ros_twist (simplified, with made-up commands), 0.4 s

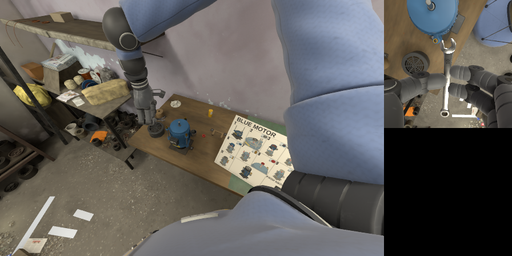R 604 1 267, 1 -1 -100, -92 39 -1, 3, tips 0 -14 159, 15 11 161, -15 11 161. Base. Head -20 49. Camera 130 -30 709, 61 -22 -76, -34 -94 0

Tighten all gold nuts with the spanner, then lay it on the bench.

twist: {linear: {x: -0.014, y: 0.014, z: -0.151}, angular: {x: -0.02, y: 0.00, z: 0.99}}
gripper: {position: 0.000}
thumb: {thumb_x: 0.000, thumb_y: 0.000, thumb_z: 0.000}
index: {index_x: 0.000, index_y: 0.000, index_z: 0.000}
middle: {middle_x: 0.000, middle_y: 0.000, middle_z: 0.000}
cmd_vel: {linear: {x: 0.000, y: 0.000}, angular: {z: 0.000}}
head: {pan: 0.00, tilt: 0.00}
